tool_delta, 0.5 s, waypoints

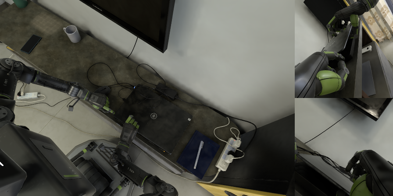R -84 986 264, 24 67 70, 22 -74 63, 25, tips 16 19 107, 17 74 108, 6 44 74, -10 40 66, -21 39 59. L -235 1035 349, 40 90 -14, -86 43 28, 0, tips 33 -78 95, 29 -110 121, 5 -40 64, -10 -38 58, -22 -37 55. Camera 1029, 0 93 38, 100 0 0

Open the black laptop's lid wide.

R500500500500500500498t500502500i500500500m500500500r500500500l500500500 L500502503500500500500t500500500i500500500m500500500r500500500l500500501
